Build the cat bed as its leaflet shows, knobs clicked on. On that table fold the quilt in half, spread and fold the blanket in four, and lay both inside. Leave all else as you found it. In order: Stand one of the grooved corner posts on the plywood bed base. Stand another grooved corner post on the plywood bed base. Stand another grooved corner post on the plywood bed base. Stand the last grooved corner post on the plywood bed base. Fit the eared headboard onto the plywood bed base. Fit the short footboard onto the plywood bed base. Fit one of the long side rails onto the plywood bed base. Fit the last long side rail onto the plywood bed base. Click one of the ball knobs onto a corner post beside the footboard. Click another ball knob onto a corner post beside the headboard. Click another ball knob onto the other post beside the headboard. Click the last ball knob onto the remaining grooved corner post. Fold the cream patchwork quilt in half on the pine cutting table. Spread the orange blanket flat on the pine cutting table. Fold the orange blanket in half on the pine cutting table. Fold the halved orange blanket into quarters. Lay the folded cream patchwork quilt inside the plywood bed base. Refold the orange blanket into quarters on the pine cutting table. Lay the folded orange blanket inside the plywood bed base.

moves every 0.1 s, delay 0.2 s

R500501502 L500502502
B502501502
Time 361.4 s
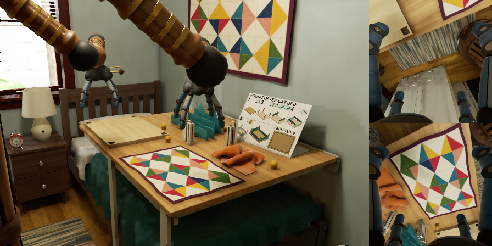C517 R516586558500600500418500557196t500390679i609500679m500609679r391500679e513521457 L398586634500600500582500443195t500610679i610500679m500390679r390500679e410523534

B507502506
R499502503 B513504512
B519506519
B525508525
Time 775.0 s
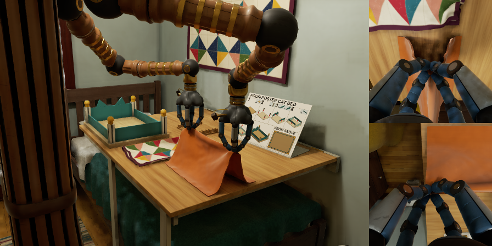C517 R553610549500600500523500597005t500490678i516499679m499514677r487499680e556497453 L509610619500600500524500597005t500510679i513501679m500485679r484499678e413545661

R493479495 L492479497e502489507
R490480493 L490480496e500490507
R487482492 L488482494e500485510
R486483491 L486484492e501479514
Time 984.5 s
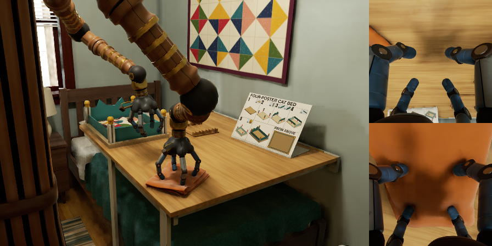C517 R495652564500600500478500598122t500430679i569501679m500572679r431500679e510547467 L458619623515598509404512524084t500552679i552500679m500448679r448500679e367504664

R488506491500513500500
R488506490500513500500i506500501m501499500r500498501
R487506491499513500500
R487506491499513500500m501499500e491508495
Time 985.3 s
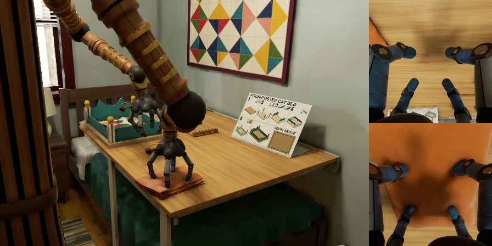C517 R487652559500600501516499599121t500430679i570501679m500571679r431500679e501554459 L458619623515598509404512524084t500552679i552500679m500448679r448500679e367504664

R484506488500505500500t500498501
R484507489
R487506491
R491506493m501498501
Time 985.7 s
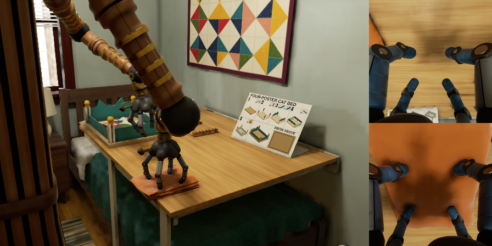C517 R481652555500600501524499597120t500431679i570501679m500570679r430500679e497556455 L458619623515598509404512524084t500552679i552500679m500448679r448500679e367504664

Ri505498501
R496506496
Rt500497500
Rm501499500
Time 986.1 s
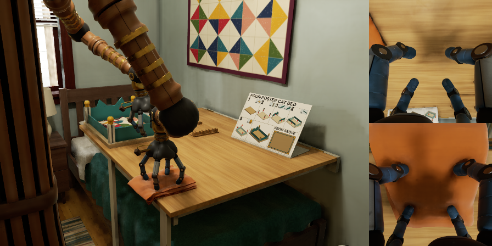C517 R479652554500600501524499597119t500431679i570501679m500570679r430500679e497556454 L458619623515598509404512524084t500552679i552500679m500448679r448500679e367504664

Rt500496500i504498500
R498504497t500503500i497499500m500495500r505500500 L500501496
R498497497t500510500i490499500m500490500r510500500 L502503489499500498500
R500488497t500512500i488499500m500488500r512500500 L506505481497500497500
R505478497t500512500i488500500m500488500r512500500 L509506474497501496500
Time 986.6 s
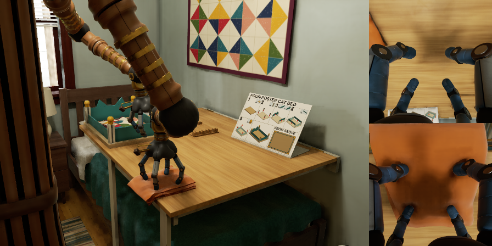C517 R478651554500600501524499597113t500434679i568500679m500566679r433500679e497556454 L458620621516598509404514524084t500552679i552500679m500448679r448500679e367506663

R511472496503500499500t500505500i489500500m500494500r510500500 L511507470497501495500e505514493
R517472493507499497500t500505500i495500500m500494500r505500500 L512506469497501496500
R521474490510499496500t500502499i497500499m500496499r503500499 L512505471497501497500
R524476490511499495500t500512497i485500496m500482495r516500496 L511505472497501498500
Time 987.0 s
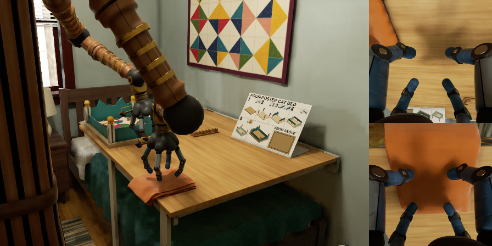C517 R483639553503600506523494597091t500445679i554500679m500555679r446500679e502553447 L463622609522598503405520524084t500552679i552500679m500448679r448500679e369512660

R522479491510499496500t500501500i498500500m500497499r502500500 L510504475498500498500
R517485493507499497500t500506499i491500498m500491498r509500498 L508503481498500498500
R512490495504499498500t500495502i506500502m500508502r493500502 L505503487
R505496497502500499500t500497501
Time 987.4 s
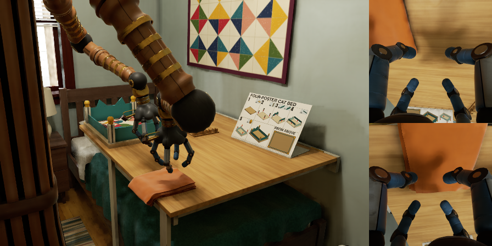C517 R493630549509598520521478595076t500451678i548500678m500546677r453500678e506547434 L468624598524597499406524524084t500552679i552500679m500448679r448500679e372519656

hold
R499501500
hold
hold
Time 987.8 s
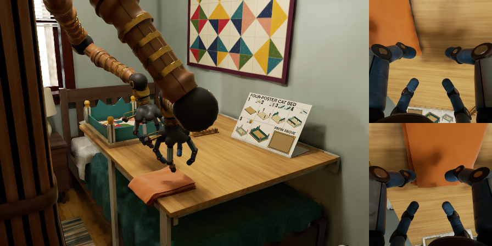C517 R494628549510597522521476595084t500448679i552500679m500552678r448500679e507546432 L468624597525597499406524524084t500552679i552500679m500448679r448500679e373520656

hold
R500502499
hold
hold
hold
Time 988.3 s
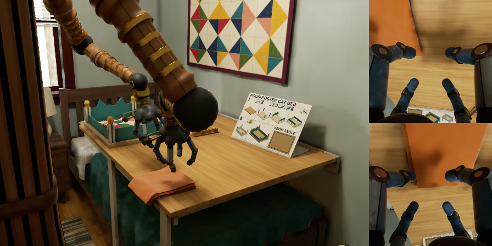C517 R494629549510597522521477595085t500448679i552500679m500552679r448500679e507546432 L468624597525597499406524524084t500552679i552500679m500448679r448500679e373520656

B498500500
B492500500
R499500499 B481500500
B470500500
B460500500
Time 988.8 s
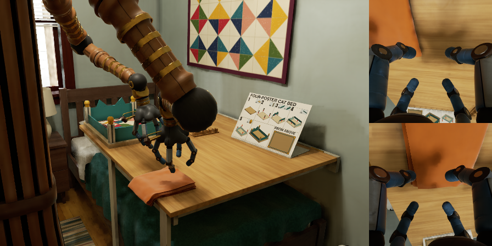C517 R492629547509597522521477595085t500448679i552500679m500552679r448500679e503546430 L466625596524597499406524524084t500552679i552500679m500448679r448500679e369520654

B451500500
B444500500
B439500500
B435500499
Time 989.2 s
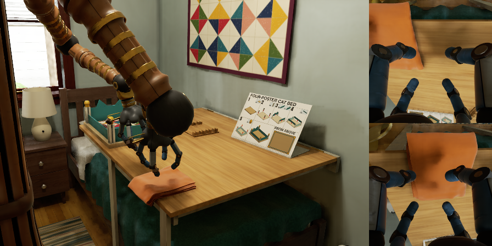C517 R472628535510597522520476595085t500448679i552500679m500552679r448500679e486546419 L446624584525597499406524524084t500552679i552500679m500448679r448500679e352520643

B435500500
B438500500
L508505504 B441500500
B444500500
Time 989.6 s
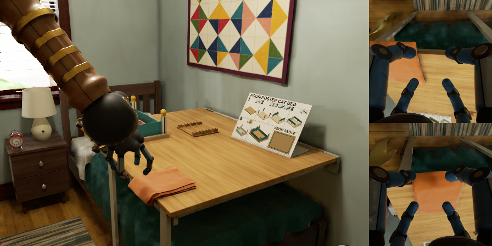C517 R448628521510597522521476595085t500448679i552500679m500552679r448500679e462546406 L422624569525597499406524524084t500552679i552500679m500448679r448500679e330519628

B449500500
B457500500
B467500500
B477500500
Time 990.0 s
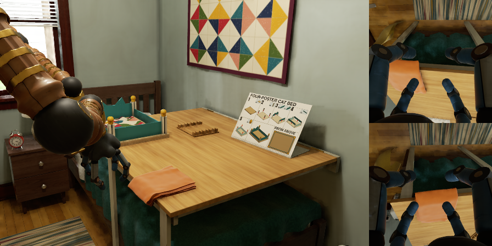C517 R428628508510597522521476595085t500448679i552500679m500552679r448500679e443546394 L402623557525597499406525524084t500552679i552500679m500448679r448500679e311519616

B489500500
hold
hold
hold
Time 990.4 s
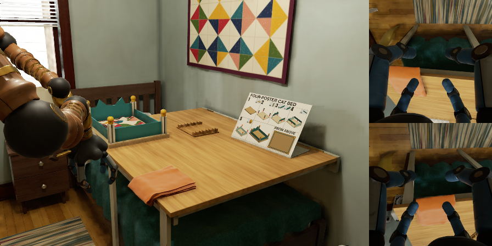C517 R424628506510597522521476595085t500448679i552500679m500552679r448500679e437546391 L398624554525597499406525524084t500552679i552500679m500448679r448500679e306519613

hold
hold
hold
hold
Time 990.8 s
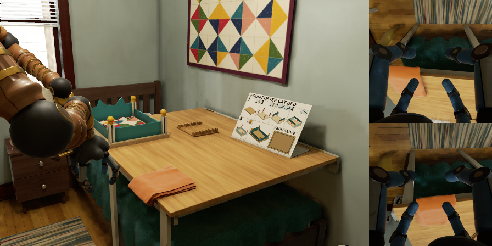C517 R424628506510597522521476595085t500448679i552500679m500552679r448500679e437546391 L398624554525597499406524524084t500552679i552500679m500448679r448500679e306519613

hold
hold
L502502500500500500500
R503503501502500499500 L504503499501500498500
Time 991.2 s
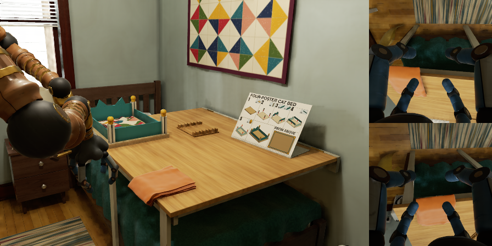C517 R424628506510597522521476595085t500448679i552500679m500552679r448500679e437546391 L398624554525597499406524524084t500552679i552500679m500448679r448500679e306519613

R506505501503499497500 L508506498502501496500
R510509502505499494500 L512511497503501493500
R514512503507499492500 L516514497504501491500
R517514504509499491500 L519516496505501489500
